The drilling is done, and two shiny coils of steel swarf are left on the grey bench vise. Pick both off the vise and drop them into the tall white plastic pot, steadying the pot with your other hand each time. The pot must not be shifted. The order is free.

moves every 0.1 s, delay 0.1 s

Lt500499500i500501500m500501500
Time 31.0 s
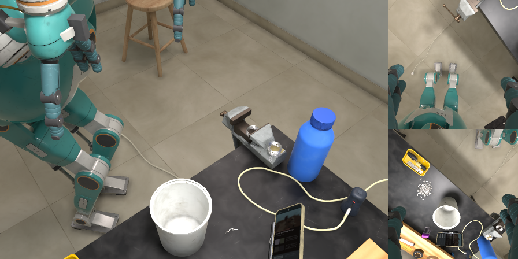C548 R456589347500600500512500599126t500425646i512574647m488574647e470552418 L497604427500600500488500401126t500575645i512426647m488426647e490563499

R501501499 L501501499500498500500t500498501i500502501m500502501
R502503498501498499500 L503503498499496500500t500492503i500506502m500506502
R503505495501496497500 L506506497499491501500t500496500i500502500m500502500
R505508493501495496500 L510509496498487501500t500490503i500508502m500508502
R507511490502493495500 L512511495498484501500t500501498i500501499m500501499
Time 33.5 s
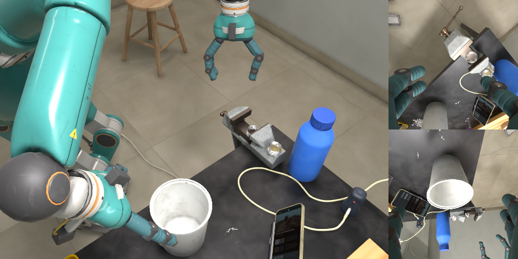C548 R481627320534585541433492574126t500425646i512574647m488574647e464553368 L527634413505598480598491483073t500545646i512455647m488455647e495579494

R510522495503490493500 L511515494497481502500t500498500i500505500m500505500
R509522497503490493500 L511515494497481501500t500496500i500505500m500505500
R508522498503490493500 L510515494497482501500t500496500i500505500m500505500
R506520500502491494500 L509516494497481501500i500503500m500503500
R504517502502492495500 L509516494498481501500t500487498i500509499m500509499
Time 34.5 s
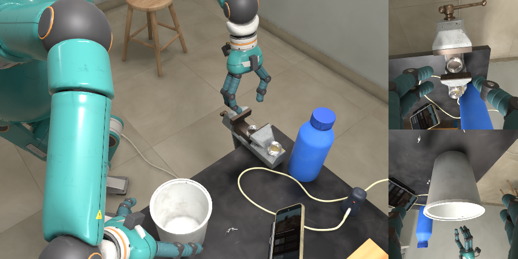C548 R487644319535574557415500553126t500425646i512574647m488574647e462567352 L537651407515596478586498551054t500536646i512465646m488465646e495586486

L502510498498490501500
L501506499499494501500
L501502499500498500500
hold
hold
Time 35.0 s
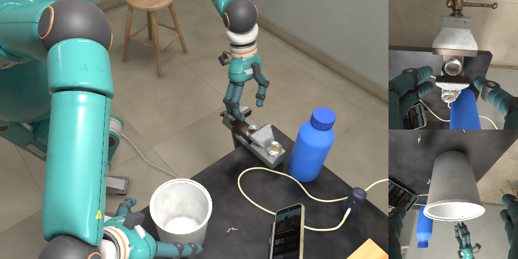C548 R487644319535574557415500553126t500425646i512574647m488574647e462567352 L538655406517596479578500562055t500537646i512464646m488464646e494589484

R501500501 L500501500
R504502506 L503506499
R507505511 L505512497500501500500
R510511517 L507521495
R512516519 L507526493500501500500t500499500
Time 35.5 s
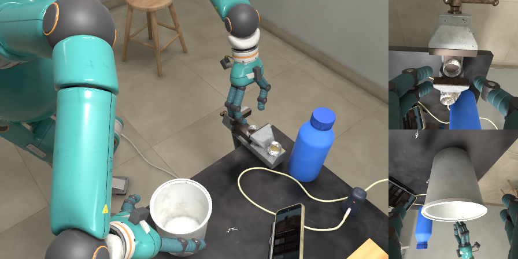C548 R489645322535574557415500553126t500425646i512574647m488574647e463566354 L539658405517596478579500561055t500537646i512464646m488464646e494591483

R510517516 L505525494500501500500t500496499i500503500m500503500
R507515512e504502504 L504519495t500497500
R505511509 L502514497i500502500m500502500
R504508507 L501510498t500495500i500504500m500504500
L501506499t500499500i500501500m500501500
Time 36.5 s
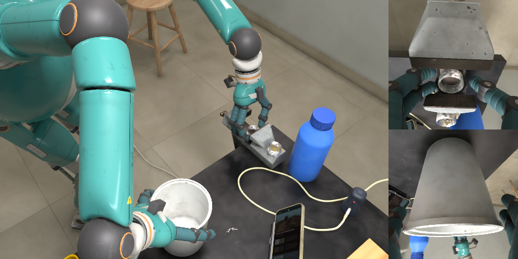C548 R494654330535574557415500553126t500427646i512571647m488571647e467568358 L542670403517596478580500561043t500530645i512470647m488470647e492601477

Rt500503501i500499501m500499501 Lt500493500i500508500m500508500
Rt500498499i500499499m500499499 Lt500499499i500502499m500501499
Rt500500499i500497499m500497499 Lt500497498i500503498m500503498
Rt500502499i500497499m500497499
Rt500501500 Lt500494499i500506499m500507499
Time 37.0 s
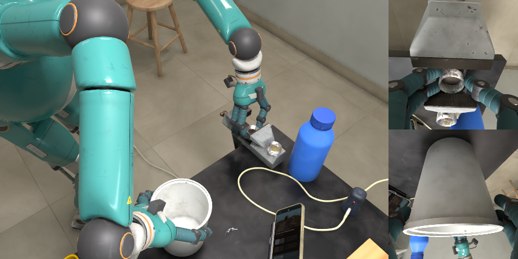C548 R494654330535574557415500553111t500434645i512562647m488562647e467568358 L542670403517596478580500561029t500522645i512477646m488476647e492601477

Rt500505501i500497501m500497501 Lt500494499
Rt500502500i500499500m500499500
Rt500502501i500497501m500497501
Rt500504501i500496501m500495501
hold
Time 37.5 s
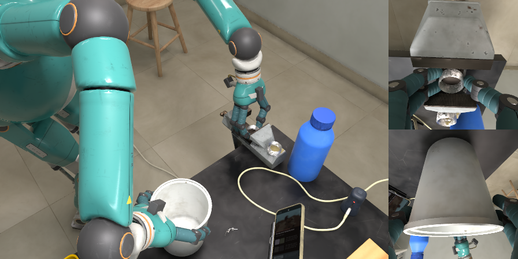C548 R494654330535574557415500553107t500437646i512560647m488562647e467568358 L542670403517596478580500561027t500522646i512478647m488477647e492601477

Rt500505500i500497500
hold
Rt500503500m500496500 L501500501
Rt500502501i500499500m500497500 L500494502
Rt500501501i500501500m500498500 L498485504
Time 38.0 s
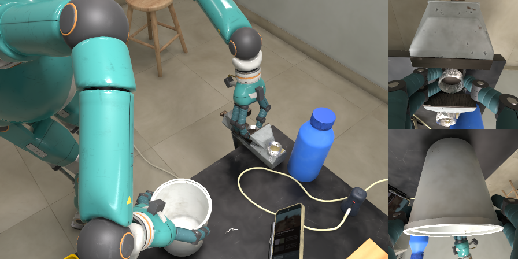C548 R494654330535574557415500553105t500438646i512558647m488560647e467568358 L542670403517596478580500561027t500522646i512478647m488477647e492601477

Rt500501500m500499500 L495474505498502499500t500495498i500503499m500506498
Rt500501500 L492465505496504499500t500496499i500502500
Rm500499500 L486459498494506498500
Rt500501500m500499500 L480459488492507498500m500504499
Rt500500501i500501499 L475465476491508498500
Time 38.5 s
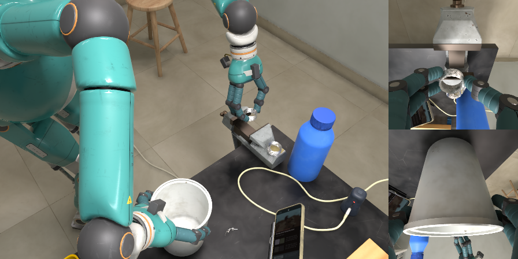C548 R494654330535574557415500553106t500437646i512559647m488561646e467568358 L537653403518594471583501555027t500522646i512478647m488478647e495590486

Rt500499500 L473473468491509498500
Rm500499500 L471480463490509497500
Ri500501500 L471484461490508497500
Rt500502500i500499500m500498500 L471487459491508497500
L472488458491509497500
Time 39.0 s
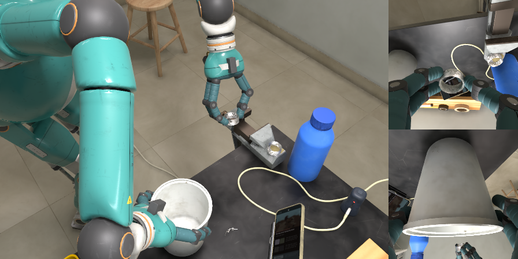C548 R494654330535574557415500553108t500436646i512560646m488561646e467568358 L523640384517586452591505541027t500522646i512478647m488477647e494584484

L473488459490509497500
L472488459490508497500
L472490459490508497500
L472492458490509497500
L474496457491509497500
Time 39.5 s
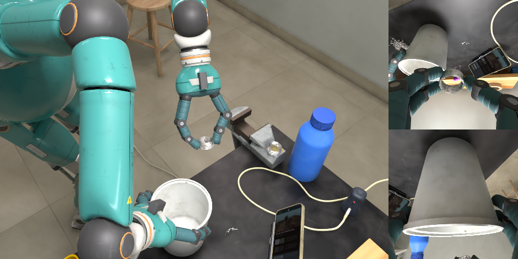C548 R494654330535574557415500553106t500437646i512559646m488561646e467568358 L508634361513576436597505525027t500522646i512478647m488477647e488586473

L475502457491508497500
L480512461491507498500
L486518466491507498500t500494498i500502499m500505498
L493519477494505498500i500503499
L497515487497502499500m500506498
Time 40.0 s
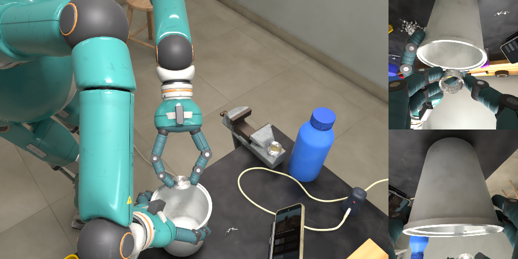C548 R494654330535574557415500553106t500437646i512559646m488561646e467568358 L498638340506565424599503511027t500522646i512478647m488477647e478597458

L499507495i500502499m500505499
L500503499499500500500t500496498
hold
Lt500496499
Lt500497499i500501500m500504499
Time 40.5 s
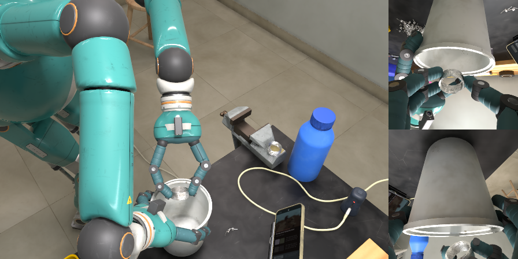C548 R494654330535574557415500553106t500437646i512559646m488561646e467568358 L498641338506563422599503510027t500522645i512478646m488477647e475601455

Lt500499500m500501500
Lt500501500i500499500m500499500
Lt500502500i500498500m500497500
Lt500503500i500496500m500496500
Lt500504500i500495500m500495500
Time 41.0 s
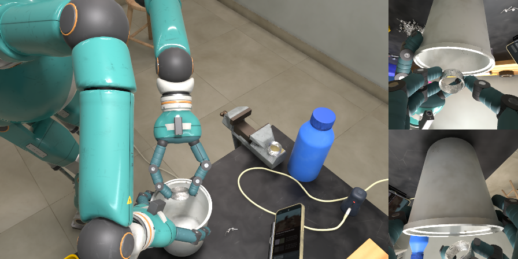C548 R494654330535574557415500553106t500437646i512559646m488561646e467568358 L498641338506563423599503510031t500524645i512477647m488475647e475601455

Lt500508500i500492500m500494500
hold
hold
hold
hold
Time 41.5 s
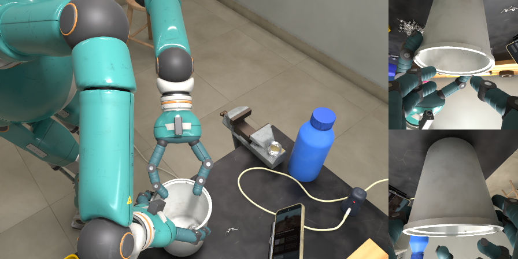C548 R494654330535574557415500553106t500437646i512559646m488561646e467568358 L498641338506563423599503510046t500532645i512469647m488469647e475601455

hold
L499493502t500501500m500499500
L500486507501499500500t500502500i500499500m500498500
L507480518502495500500
L514480529503492501500i500498500
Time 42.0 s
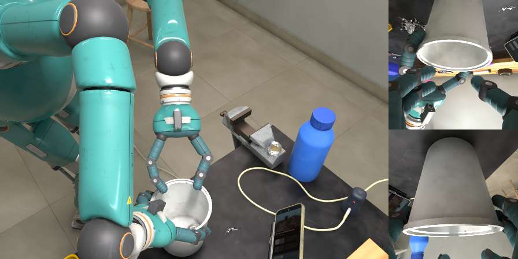C548 R494654330535574557415500553106t500437646i512559646m488561646e467568358 L498638340507564423599503511048t500533645i512468647m488468647e476599457

L522487537504490501500
L528496540505488502500t500501500i500498500m500499500e520475530
L532503541505488502500e517480529
L533508541505488502500t500502500m500498500e515485528
L534510540505488502500i500499500
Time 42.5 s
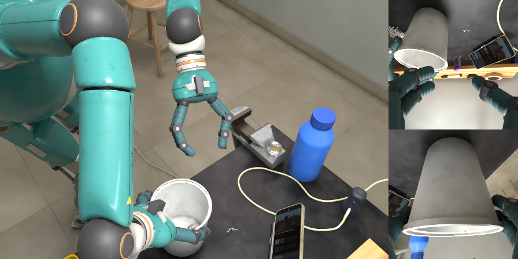C548 R494654330535574557415500553106t500437646i512559646m488561646e467568358 L511634361520569431595504531051t500535645i512466647m488467647e487585473

L534512539506488502500t500502500i500498500m500498500
L534512539506488501500
L534512538505488501500
L535514537505488502500t500501500m500499500
L535516535505488502500
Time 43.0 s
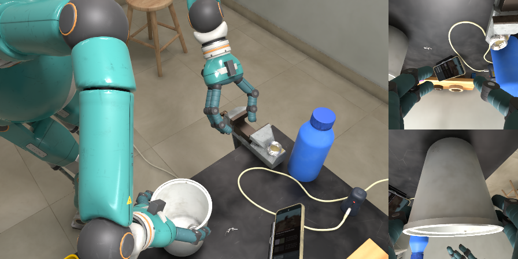C548 R494654330535574557415500553106t500437646i512559646m488561646e467568358 L529641383532576443585503552054t500536645i512465647m488465647e493581485

L534519529505489501500
L531521522505490501500
L522519510503493501500
L512514501502495500500
L505507498
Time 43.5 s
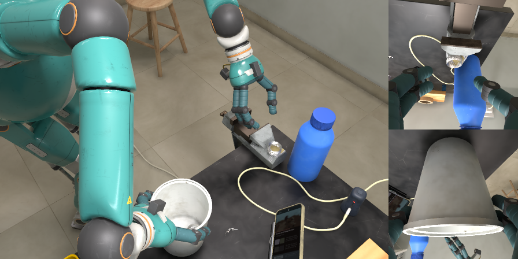C548 R494654330535574557415500553106t500437646i512559646m488561646e467568358 L544651395538581455575501566055t500537645i512465647m488465647e496586489

L501502498
hold
L500500500
L500501500
L502504498
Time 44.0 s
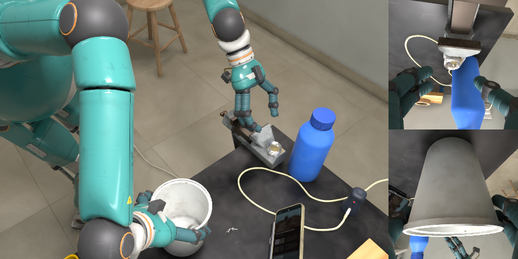C548 R494654330535574557415500553106t500437646i512559646m488561646e467568358 L545652394540581456574500567055t500537645i512465647m488465647e495587487

L504509495500499500500
L506516491
L508521489500499500500
L510522488
L510520489500499500500m500501500
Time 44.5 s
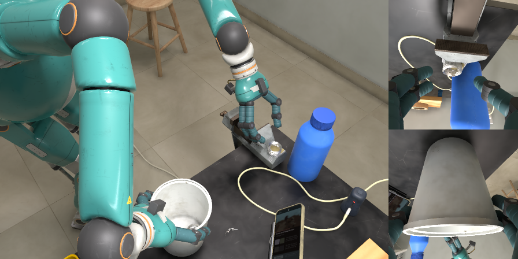C548 R494654330535574557415500553106t500437646i512559646m488561646e467568358 L549660391540581457573500568055t500537645i512465647m488465647e494594482

L508516491t500496500i500503500m500503500
L506511493t500497500
L504509495
L503507496t500494499i500505499m500505499
L502504498t500498500i500502500m500502500
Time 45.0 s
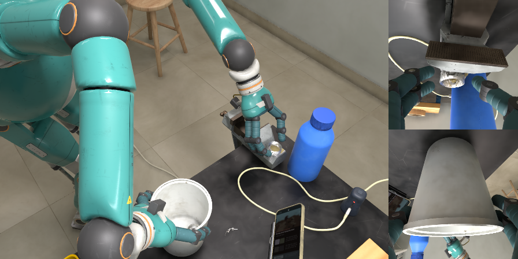C548 R494654330535574557415500553106t500437646i512559646m488561646e467568358 L552667387540581458573500568050t500534645i512467647m488467647e490603473

Lt500500501i500501500m500501500
Lt500502500i500499500m500499500
Lt500496500i500504500m500504500
Lt500488500i500512500m500512500
hold
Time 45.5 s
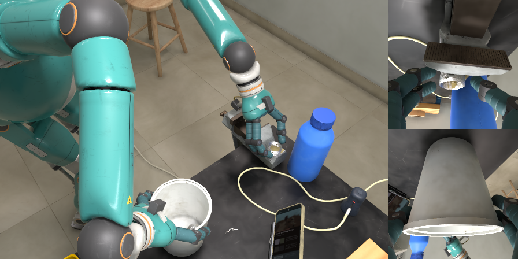C548 R494654330535574557415500553106t500437646i512559646m488561646e467568358 L552667386540581457573500568044t500531645i512470646m488470647e489605472

Li500508500m500508500
Lt500497499i500501499m500502499
Lt500495498i500501499m500503498
hold
Lt500493498i500505499m500506499
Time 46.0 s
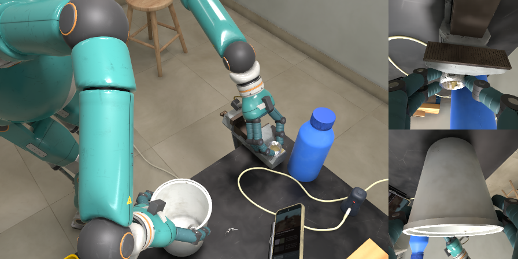C548 R494654330535574557415500553106t500437646i512559646m488561646e467568358 L552667386540581458573500568029t500523646i512477646m488477646e489605472

Lm500507499
hold
hold
L497494503
L493486508
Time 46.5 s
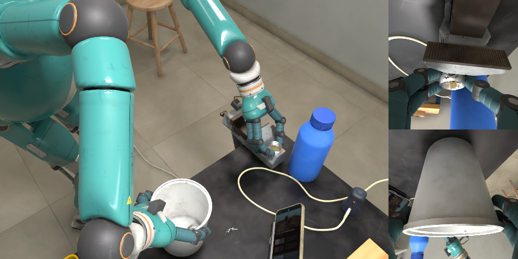C548 R494654330535574557415500553106t500437646i512559646m488561646e467568358 L552667386540581458573500569028t500523645i512478646m488477647e489605472

L489475513499503500500
L483469514498505500500
L474464507497508499500e509462529
L466464496496511499500
L463469483496512499500
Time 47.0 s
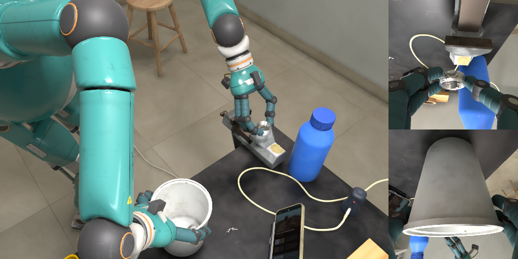C548 R494654330535574557415500553106t500437646i512559646m488561646e467568358 L542652391538579451579501562028t500523645i512478646m488477647e495590485

L463474473496512499500
L462481466496512499500
L464484464495512499500
L465485463495512499500
L466485462495511499500
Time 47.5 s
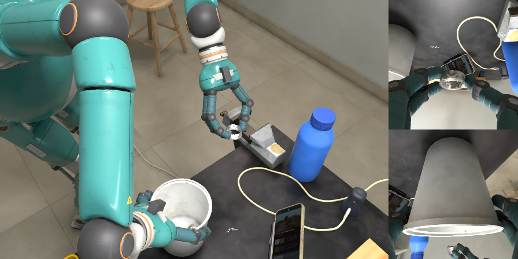C548 R494654330535574557415500553106t500437646i512559646m488561646e467568358 L523640374527573437590503543028t500523645i512478646m488477647e493583483

L465487461495511499500
L465488461495512499500
L466493460496512499500
L468499459496511498500
L473509461495511498500
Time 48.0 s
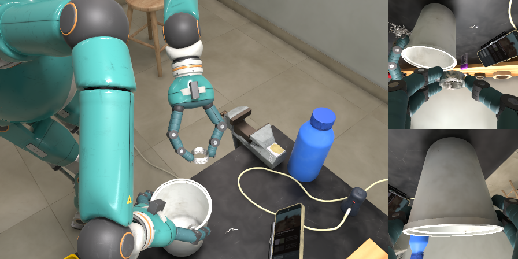C548 R494654330535574557415500553106t500437646i512559646m488561646e467568358 L505634352514568428597504522028t500523645i512478646m488477647e486588469

L481517465495510499500
L490519476497506500500
L496515486498503499500
L499508494
hold
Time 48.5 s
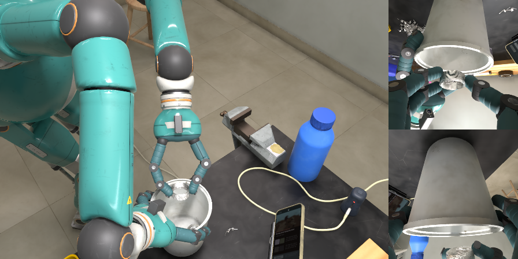C548 R494654330535574557415500553106t500437646i512559646m488561646e467568358 L498641338506563423599503510028t500523645i512478646m488477647e475600456

L501501500500500500500
hold
hold
Lt500495499i500503500m500505499
Lt500498500i500501500m500502500
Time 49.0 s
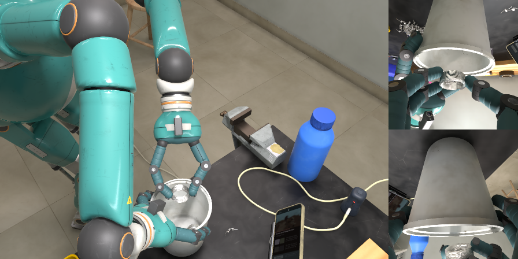C548 R494654330535574557415500553106t500437646i512559646m488561646e467568358 L498642338506563423599503510028t500523645i512478646m488477647e475601455

Lt500501500i500499500m500499500
Lt500502500i500498500m500498500
Lt500503500i500496500m500496500
Lt500504500i500495500m500496500
Lt500507500i500493500m500493500
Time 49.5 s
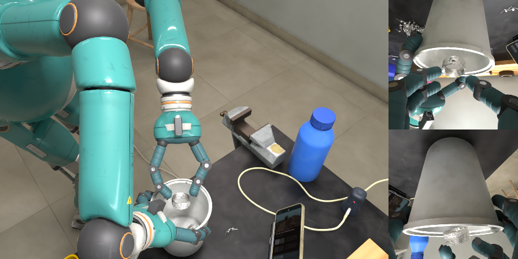C548 R494654330535574557415500553106t500437646i512559646m488561646e467568358 L498642338506563423599503510034t500526646i512475647m488474647e475601455

Li500494500
hold
hold
hold
hold
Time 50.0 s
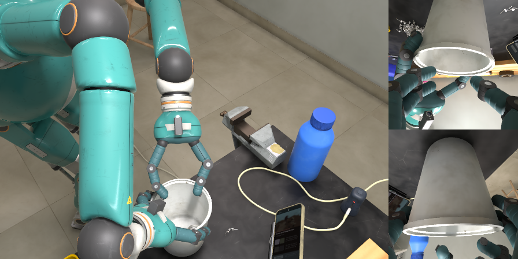C548 R494654330535574557415500553106t500437646i512559646m488561646e467568358 L498642338506563423599503510046t500532646i512469647m488468647e475601455

Rt500501500m500499500 L500493503t500504500i500496500m500497500
Rt500501500m500500501 L500485508
Rt500498500i500502500m500502500 L500474516t500511500i500489500m500489500
Rt500497500i500503500m500503500 L500467525t500503500i500497500m500497500
Rt500495500i500505500m500504500 L501466535t500509500i500491500m500490500
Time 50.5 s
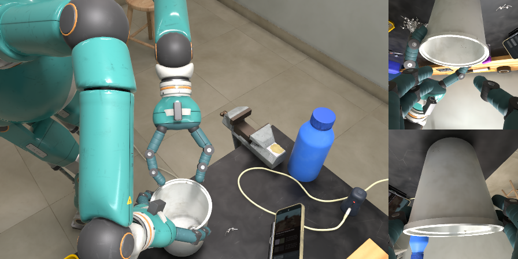C548 R494654330535574557415500553108t500436646i512560646m488562646e467568358 L498633343506563422599503510059t500539646i512463647m488463647e479596460

R500499499t500492500i500510500m500508500 L502469543t500503500i500497500m500497500
R498495496t500494501i500509501m500509501 L503476546t500511500i500489500m500489500
R495490493t500495500i500509500m500508500 L503482543t500517499i500483499m500483499
R492484488t500496500i500505500 L502488533t500521500i500476500m500477500e511483531
R489478484 L501493521t500523500i500475500m500475499
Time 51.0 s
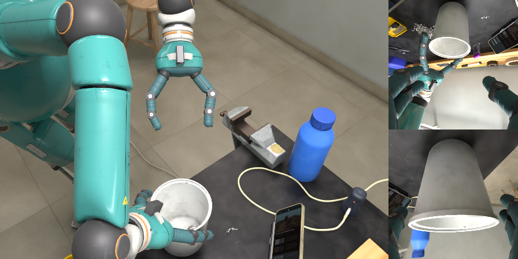C548 R493651328535574557415500553126t500427646i512572647m488573646e466567357 L498620365506563422599502510088t500553646i512448647m488448647e492581482

R486471481498502501500 L500498510t500516500
R483465481497504502500 Li500491499m500490499
R483465485497504502500 L500500500t500506499
R485469489497503502500 Lt500503499
R490478493498502502500 Lt500502500
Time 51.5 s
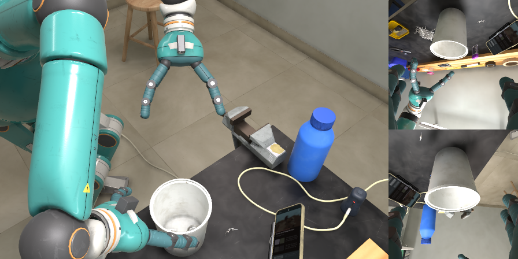C548 R485634319536578552418500557126t500424646i512574647m488574646e461560356 L498619369506563422599503510126t500574646i512427647m488426646e493578488

R494486496
R497494498500501500500
hold
R500500500
hold
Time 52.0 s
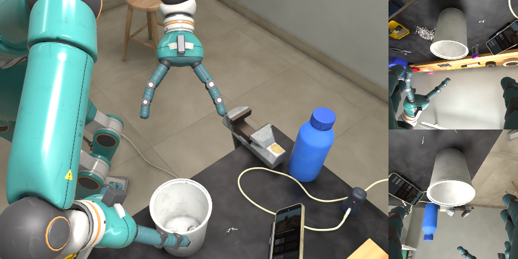C548 R482629317536579550419500559126t500424646i512574647m488574646e459557357 L498619369506563422599503510126t500575646i512426646m488426646e493578488

R500500500
hold
hold
hold
hold
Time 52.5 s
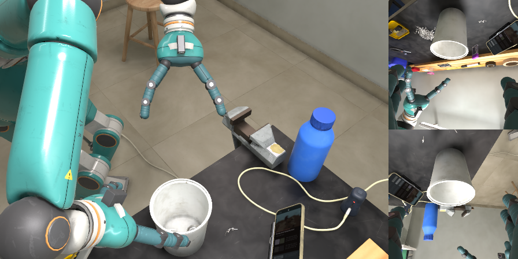C548 R482629317536579550419500559126t500424646i512574647m488574646e459557357 L498619369506563422599503510126t500575646i512426646m488426646e493578488

hold
hold
hold
hold
hold
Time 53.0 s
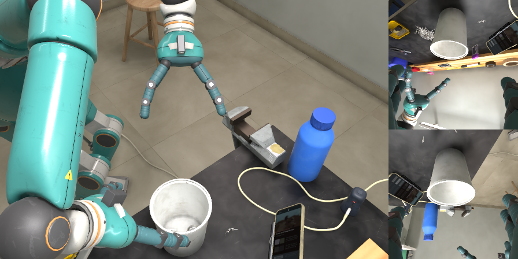C548 R482629317536579550419500559126t500424646i512574647m488574646e459557357 L498619369506563422599503510126t500575646i512426646m488426646e493578488

hold
hold
hold
hold
hold
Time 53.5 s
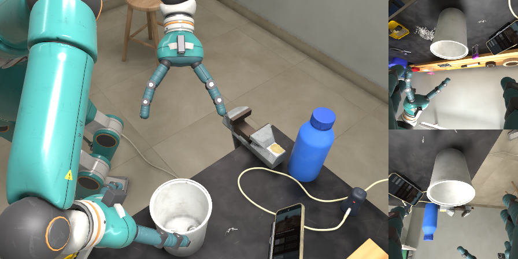C548 R482629317536579550419500559126t500424646i512574647m488574646e459557357 L498619369506563422599503510126t500575646i512426646m488426646e493578488

done
